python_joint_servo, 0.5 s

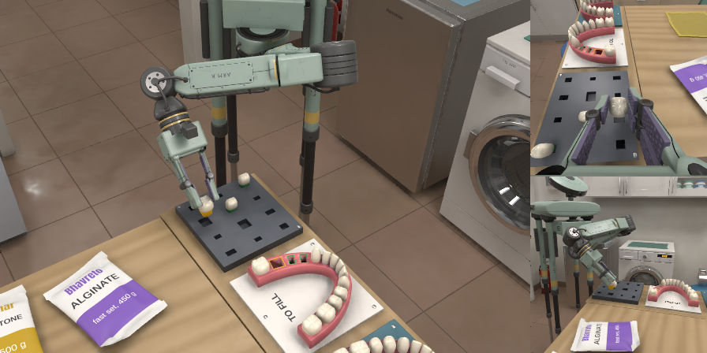R joints -38 117 81 122 103 106 -116, 710 -82 76, 59 42 -69, 58 -82 0, 29. Torso joints 603. Base. Camera 1604 106 933, -75 -5 -66, -8 100 1
arm.servo_j([-0.670, 2.047, 1.409, 2.130, 1.802, 1.847, -2.029])
arm.gripper.move(0.029)
torso.move(0.603)
base.move(0.000, 0.000, 0.000)

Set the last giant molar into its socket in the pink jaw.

arm.servo_j([-0.929, 1.944, 1.228, 2.201, 1.882, 1.624, -1.567])
arm.gripper.move(0.001)
